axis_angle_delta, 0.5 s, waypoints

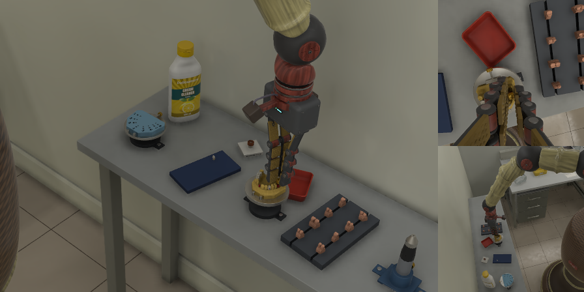R 406 -513 95, 0 0 -100, -58 -81 0, 7. Camera -582 -682 947, 75 22 -63, 32 -95 5

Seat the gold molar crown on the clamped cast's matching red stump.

position: 0.0 0.1 -0.7; gripper: 0.5
